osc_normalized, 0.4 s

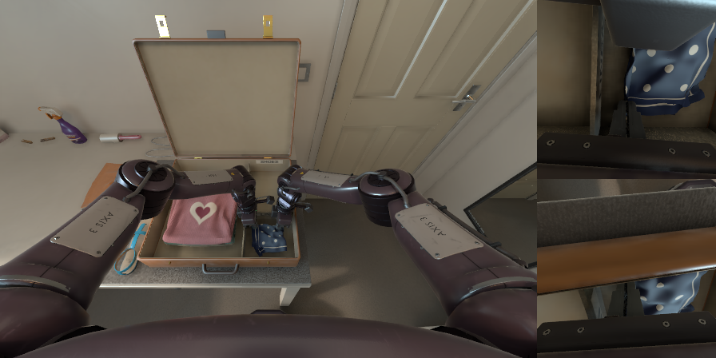R 497 -43 39, -12 14 -98, -99 0 12, 2. L 499 58 40, -12 -14 -98, -99 0 12, 2. Base. Head 0 52. Camera 133 0 815, 62 0 -79, 0 -100 0

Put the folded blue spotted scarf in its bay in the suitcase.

[-0.001, -0.007, 0.000, -0.014, 0.000, 0.006, 0.57, -0.003, -0.009, 0.001, 0.009, 0.001, 0.005, 0.57, 0.000, 0.000, 0.000, 0.000, 0.000]
